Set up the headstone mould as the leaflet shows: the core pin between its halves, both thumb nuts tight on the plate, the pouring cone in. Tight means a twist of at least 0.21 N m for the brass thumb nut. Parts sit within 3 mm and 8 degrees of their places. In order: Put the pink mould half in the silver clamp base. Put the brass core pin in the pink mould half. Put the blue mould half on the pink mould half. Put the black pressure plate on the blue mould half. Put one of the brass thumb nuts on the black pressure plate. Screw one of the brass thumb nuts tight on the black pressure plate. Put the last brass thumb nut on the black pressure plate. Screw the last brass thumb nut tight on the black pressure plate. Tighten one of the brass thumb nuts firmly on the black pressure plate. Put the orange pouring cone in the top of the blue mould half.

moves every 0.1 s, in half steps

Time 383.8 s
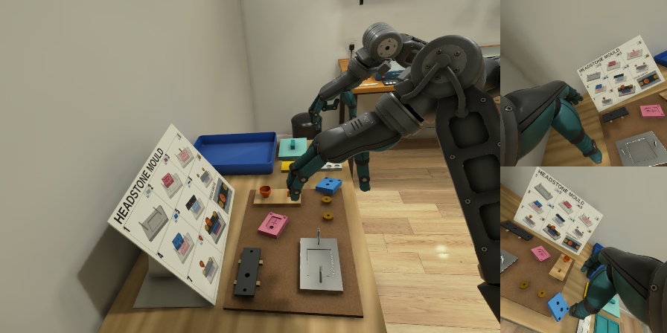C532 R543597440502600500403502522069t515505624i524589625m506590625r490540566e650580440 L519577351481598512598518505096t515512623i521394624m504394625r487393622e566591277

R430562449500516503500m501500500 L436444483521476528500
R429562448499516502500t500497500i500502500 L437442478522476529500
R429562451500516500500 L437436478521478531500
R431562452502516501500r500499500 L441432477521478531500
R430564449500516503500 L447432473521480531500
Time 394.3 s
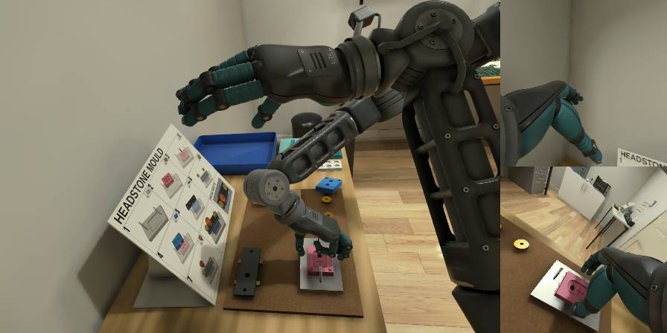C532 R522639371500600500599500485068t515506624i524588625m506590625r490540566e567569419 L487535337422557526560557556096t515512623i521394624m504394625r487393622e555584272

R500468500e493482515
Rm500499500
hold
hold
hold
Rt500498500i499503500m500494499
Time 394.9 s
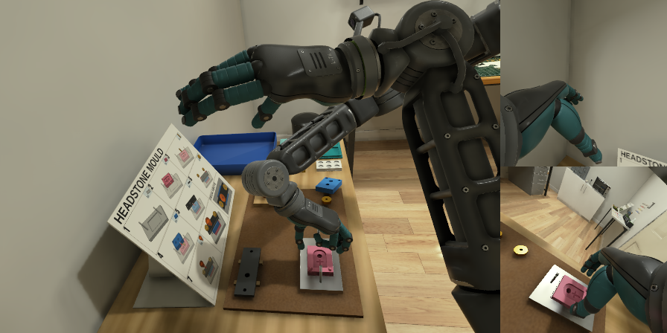C532 R522635371500600500599500485067t515506624i524588625m506588625r490540566e566567421 L487535337422557526560557556096t515512623i521394624m504394625r487393622e555584272

Rt500493501i496509501m499479491
Rt500487500i494512500m499460469
Rt501486498i494512498m500465461
Rt500490498i495508498m501481462
hold
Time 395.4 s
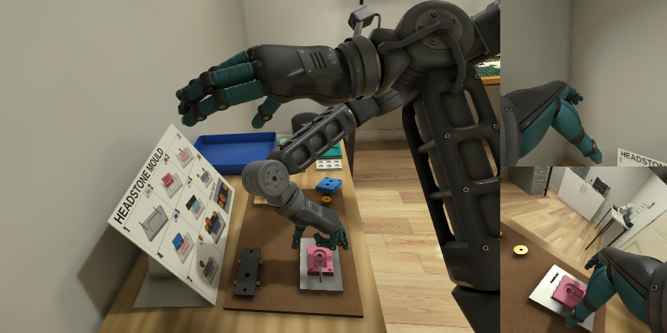C532 R522635371500600500599500485067t515492624i517602625m506546589r490540566e566567421 L487535337422557526560557556096t515512623i521394624m504394625r487393622e555584272

hold
hold
R500478503t501505501i500495501e495484512
R499460507500502500500t501515501i500489501e492470525
R494458526500518500500t501515499i500486500e503474537
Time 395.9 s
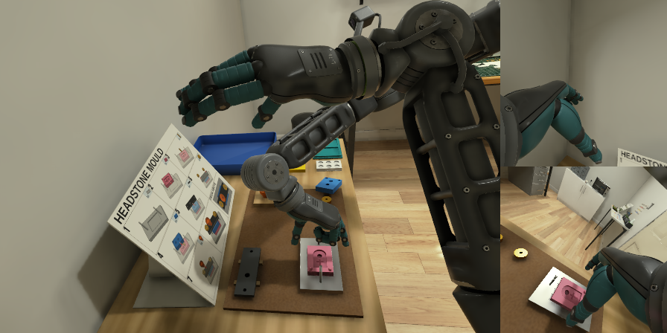C532 R522631372500600500599500485062t515495624i515599625m506544575r490540566e565564424 L487535337422557526560557556096t515512623i521394624m504394625r487393622e555584272

R492468543500538500500t500512495i500487493e521486546
R492482559500562500500t499510489i500486485
R491492566498578499500t500511484i501488484
R489498566498586499500t501512487i501490490
R490498562500588500500t501513493i501490497
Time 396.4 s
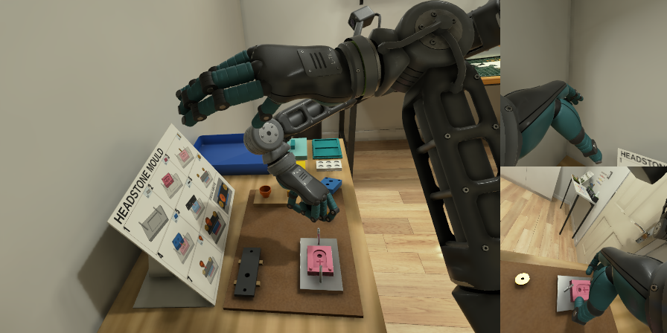C532 R520627385500600500580500439032t516514611i516577609m506544575r490540566e576563438 L487535337422557527561557556096t515512623i521394624m504394625r487393622e555584272

R491500558500588500500t501510498i501489500
R492500556499588502500t501509500i501495500
R492500553499588502500t500503500i500499499
R492500550499588502500t500498499i501497498m500500499r500500499
R492500550499588502500t500499500i500497500r500499500
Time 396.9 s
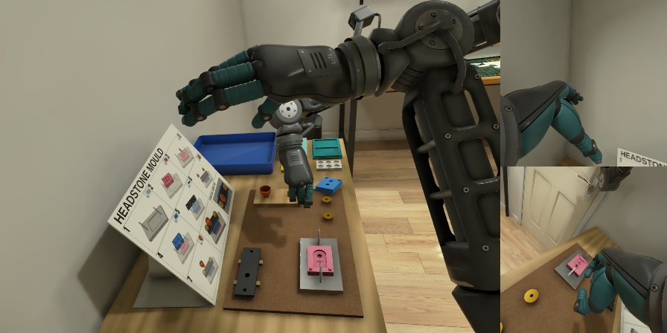C532 R517627401500600500501500400014t517526607i517567607m506544574r490540566e596561453 L487535337422557527561557556096t515512623i521394624m504394625r487393622e555584272

R492500550500588500500t500502500r500500501
R492500550500588500500t501504500r500500501
R492500550499588502500t501503499i501496499r500500499
R492500553499588502500t500501500i500499500m500500501r500500499
R490500555499588502500t500503499i501497499m500500499e544484516
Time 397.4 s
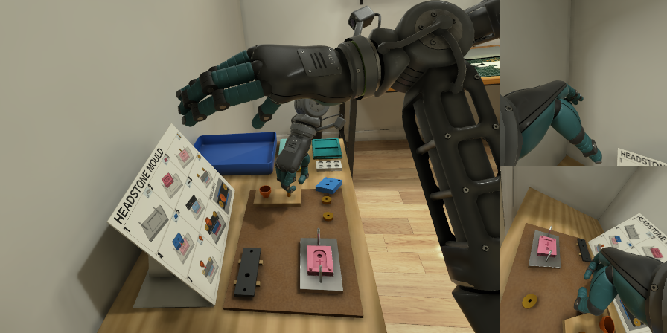C532 R514627416500600500428501431009t518529606i518563607m506543574r490540566e612554462 L487535337422557527561557556096t515512623i521394624m504394625r487393622e555584272

R489500556499588502500t500500501i500502500m500500501r500500501e544512501
R489504559500586500500t500499500e539524494
R490512562500582500500m500500501e523526491
R488520561500574500500e512530486
R492532543500552500500
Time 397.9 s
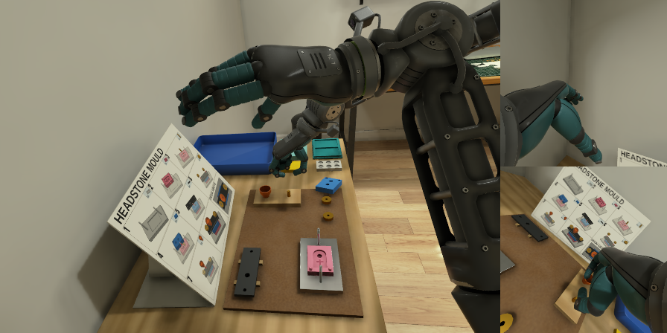C532 R511629431500600499400500499010t517529606i518565607m506543575r490540566e619559460 L487535337422557526561557556096t515512623i521394624m504394625r487393622e555584272

R496540523502532501500
R499540510501516498500
R500530503
R500516500
R501506498
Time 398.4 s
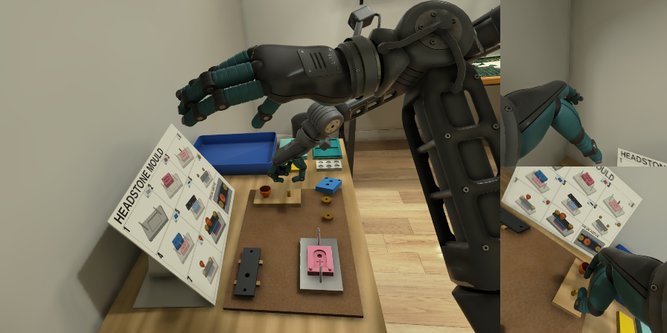C532 R511637434500600500401501514010t517529606i518565607m506543574r490540566e619564457 L487535337422557526560557556096t515512623i521394624m504394625r487393622e555583272

hold
hold
hold
R502520504
R504540508
R502546507
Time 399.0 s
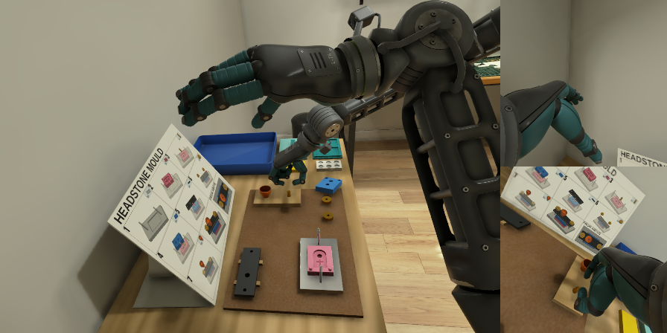C532 R511640435501600500401501514010t517529606i518565607m506543574r490540566e619566456 L487535337422557526560557556096t515512623i521394624m504394625r487393622e555583272

R502540504
R500532500
R502524501
R499512502
hold
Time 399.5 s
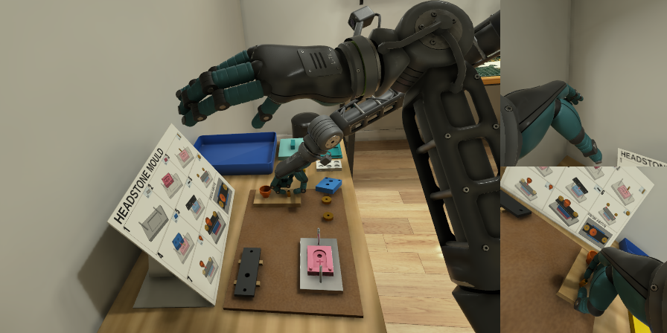C532 R512649436501600500401501514010t517529606i518565607m506543574r490540566e619569454 L487535337422557526560557556096t515512623i521394624m504394625r487393622e555583272

hold
R500500500
Rt500505500i500495500
hold
Ri500495500
Ri500495500
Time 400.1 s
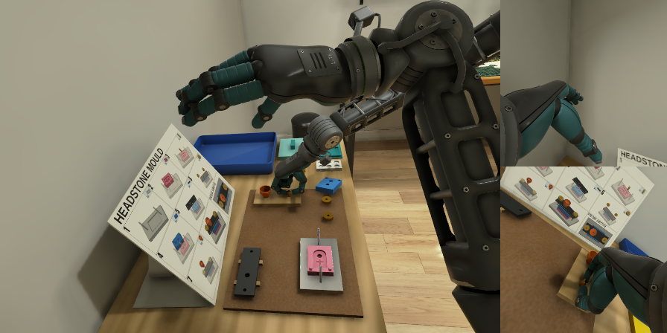C532 R511649436501600500401501514003t517533606i518560608m506543574r490540566e619569454 L487535337422557526560557556096t515512623i521394624m504394625r487393622e555583272

Rt500501500i501495500
Rt500502500i501495500
Rt500503500i500499500
Rt500500499i500499499r500500499
Rt500502498i500496497m500500498r500500498
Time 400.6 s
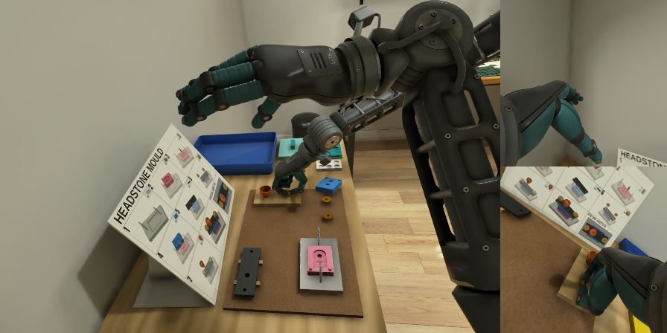C532 R511649436501600500401501514001t517534606i519557608m506543574r490540566e619569454 L487535337422557526560557556096t515512623i521394624m504394625r487393622e555583272

Rt501504497i501494496m500500497r500500497
Ri501494497m500500497r500500497
Ri501494498m500500497r500500497
Rt500503499i501495498m500500497r500500497
Rt500504499m500500497r500500497
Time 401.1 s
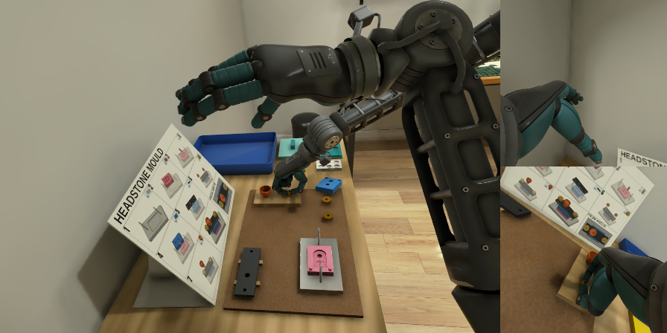C532 R511649436500600500401500514000t518535606i519557608m506543569r490540561e618569454 L487535337422557526560557556096t515512623i521394624m504394625r487393622e555583272

Ri501494497m500500497r500501497
R503498500t501505498m500500497r500501497
R503486500i501493496m500500497r500501497
R503470500m500500497r500501498
R500448500
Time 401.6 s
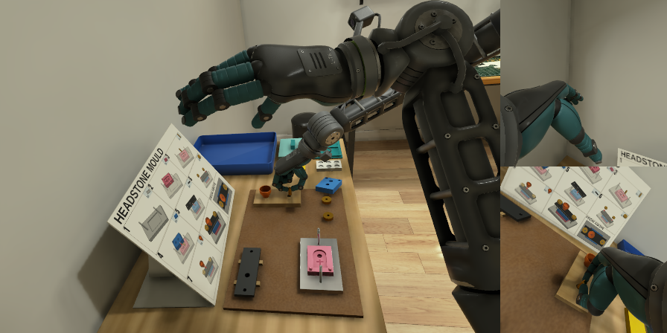C532 R512644436501600500401501514000t518535606i519556608m506544565r490542557e619568455 L487535337422557526560557556096t515512623i521394624m504394625r487393622e555583272

R501432496t500503499i501495498m500501498r500501499
R502420479t500501500i501497499m500501500r500501500
R507420454m500501501r500500501
R512448424m500500502r500499502
R514478402t500503499i500496498
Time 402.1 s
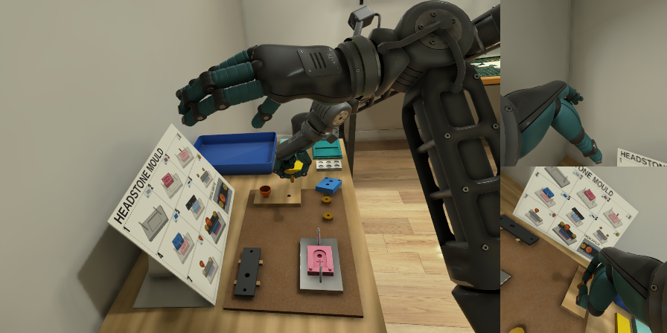C532 R513627424500600500401500514001t518535606i519556608m506544565r490542558e620563458 L487535337422557527560557556096t515512623i521394624m504394625r487393622e555583272

R516496391t500504498i500495497r500500501
R518500392t500503499i500496498r500501500e483542470
R518502392t501504499m500500499r500501499e480544465
R515500392i501495497e478548458
R516502391r500500499e476552451
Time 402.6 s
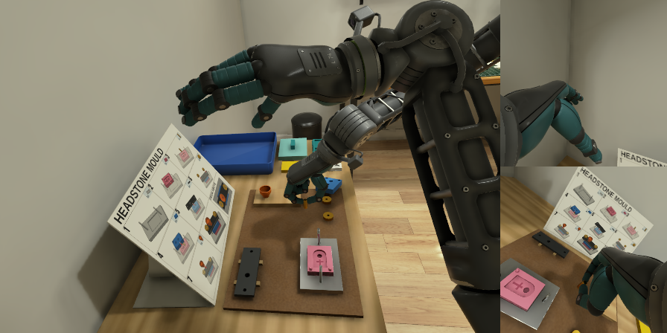C532 R518627395500600500401500514000t518535606i519556608m506544564r490543557e616575449 L487535337422557526560557556096t515512623i521394624m504394625r487393622e555583272

R518506395t500503499i501496498
R516522406t500502499i501497498m500500501r500500501
R510540422
R506550453m500500502r500499502
R504550480
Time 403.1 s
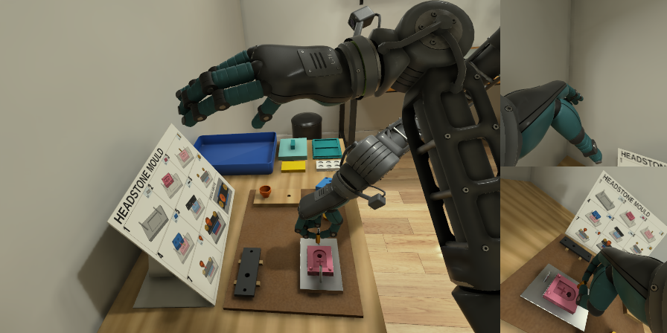C532 R521634376500600500401500514000t518534606i519556608m506544566r490542558e612586436 L487535337422557526560557556096t515512623i521394624m504394625r487393622e555584272

R503544497
R500532500
R500516500
hold
hold
hold
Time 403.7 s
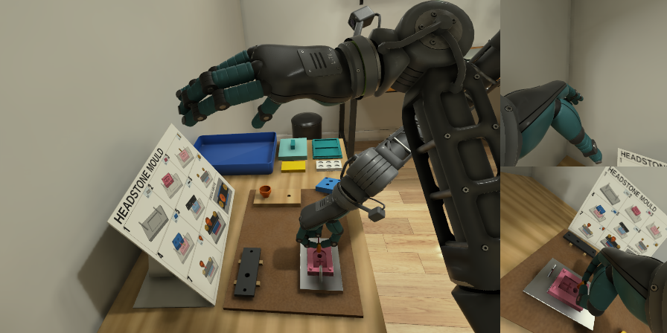C532 R521641375500600500401500514000t518534606i519556608m506544566r490542559e613588434 L487535337422557526560557556096t515512623i521394624m504394625r487393622e555584272

hold
R500508503
R502516504
R503516503
R502514501
R500510500
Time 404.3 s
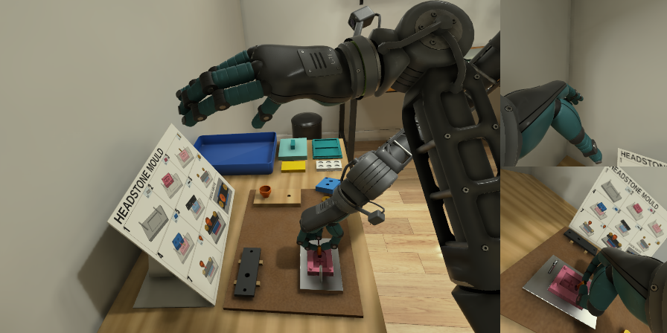C532 R522644376500600500401500514000t518534606i519556608m506544566r490542559e614588434 L487535337422557526560557556096t515512623i521394624m504394625r487393622e555584272

R500508500
R500506500
R500506500
hold
R500502500
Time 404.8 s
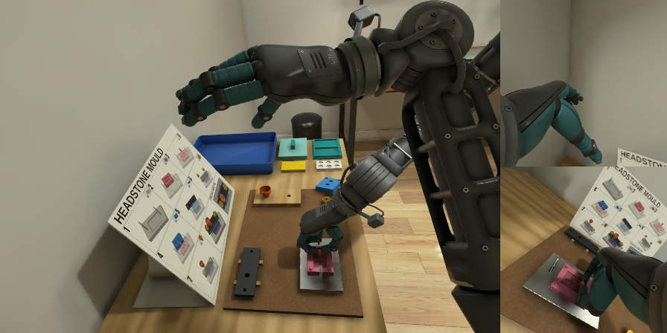C532 R522645376500600500401500514000t518534606i519555608m506544566r490542559e614588434 L487535337422557526560557556096t515512623i521394624m504394625r487393622e555584272

hold
hold
R500502500
R500506500
hold
hold
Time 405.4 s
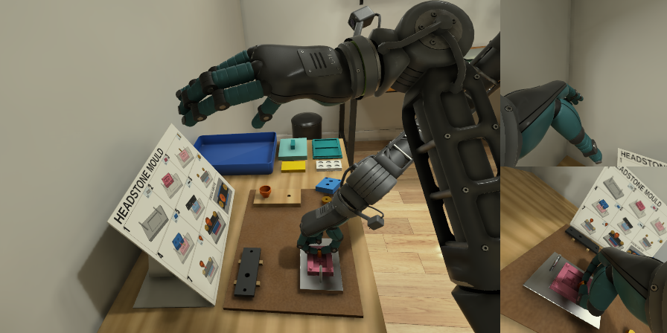C532 R522646376500600500401500514000t518534606i519555608m506544566r490542559e614589433 L487535337422557526560557556096t515512623i521394624m504394625r487393622e555584272

hold
Rt500501499i500499499
Rt500500499i500499500
Rt500498500i500502500
Rt500495501i500504500
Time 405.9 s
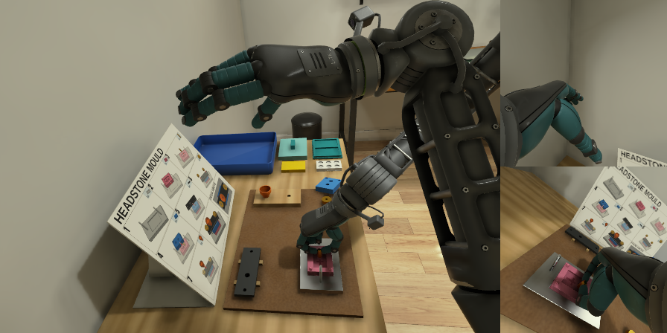C532 R522646375500600500401500514001t518534606i519556608m506544566r490542559e614589433 L487535337422557526560557556096t515512623i521394624m504394625r487393622e555584272

Rt500493500i499508499m500500502r500500502
Rt500496500i499507500m500499505r500499504
Rt500501500i499504500m500500505r500499505
Rt500502500m500500505r500499504
R500490500r500500503e495494506
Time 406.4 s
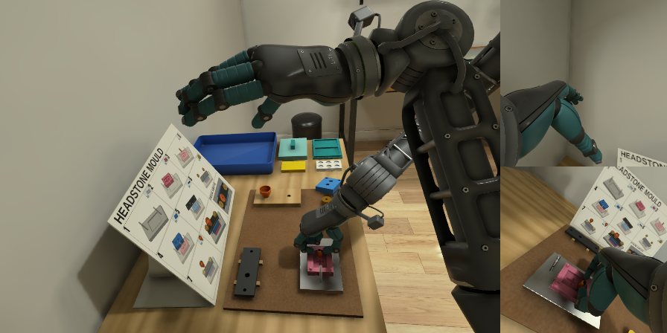C532 R522646375500600500401500514009t518530606i518564608m506544573r490540565e614589433 L487535337422557526560557556096t515512623i521394624m504394625r487393622e555584272

R500474500
R500458500m500500501r500500501
R500450500
R500458500
hold
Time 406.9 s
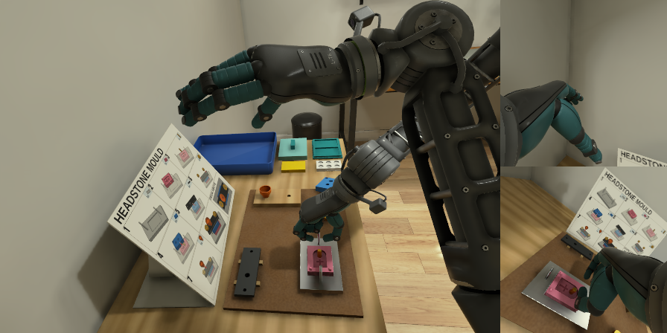C532 R522636376500600500401500514009t517530606i518564608m506544574r490540566e613587436 L487535337422557526560557556096t515512623i521394624m504394625r487393622e555584272

R500496500
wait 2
Rt500499501i500501502m500500501
Rt501493509i499509511m499501510
Rt501480517i500523517m498514535
Rt501467516i503533514m499537547
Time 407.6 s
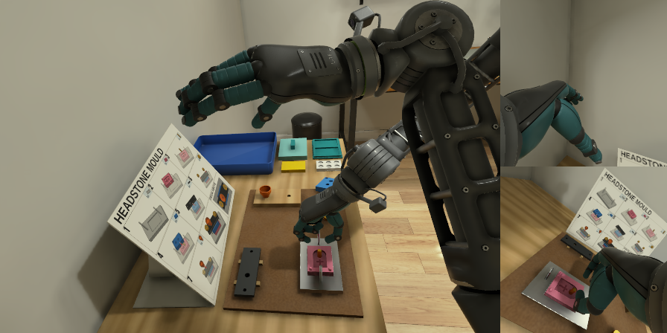C532 R522636376500600500401500514023t518522616i517576620m505545589r490540566e613587436 L487535337422557526560557556096t515512623i521394624m504394625r487393622e555584272

Rt500469508i506529505m501557537
Rt497478500i506515499m502543515
Ri504506498m501526501
Rt497496499m500511499
hold
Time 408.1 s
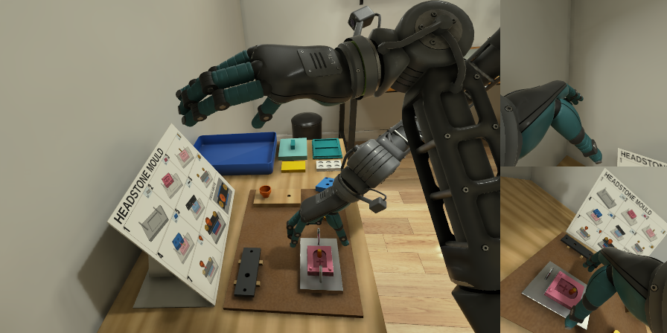C532 R522636376500600500401500514096t516489623i524605625m506602625r490540566e613587436 L487535337422557526560557556096t515512623i521394624m504394625r487393622e555584272

R500496500t499504501i500495501m500494500
R500478503t500512501i500484501m500488500
R502460510500498500500t500514501m500488500
R510458532500480500500t500504501i500499500m500499500
R518468557500458500500t500507500i500499500m500496500r500500499
